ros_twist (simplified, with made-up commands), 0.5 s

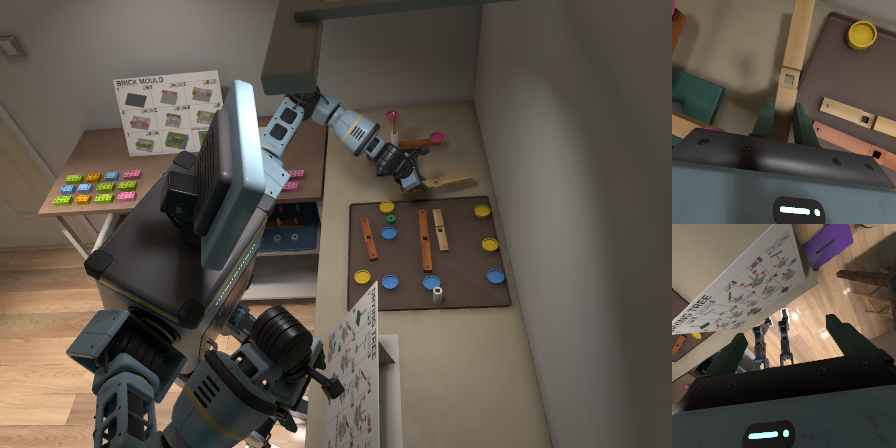R 431 -199 403, 0 0 -100, 0 -100 0, 110. L 383 665 86, 35 43 -83, 54 -82 -20, 25. Base. Camera 727 -471 1274, -35 56 -75, 91 39 -12

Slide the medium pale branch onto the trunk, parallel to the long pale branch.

right_twist: {linear: {x: 0.000, y: 0.000, z: 0.000}, angular: {x: 0.00, y: 0.00, z: 0.00}}
right_gripper: {position: 0.110}
left_twist: {linear: {x: -0.028, y: 0.093, z: 0.094}, angular: {x: -0.05, y: -0.07, z: 0.72}}
left_gripper: {position: 0.017}
cmd_vel: {linear: {x: 0.000, y: 0.000}, angular: {z: 0.000}}
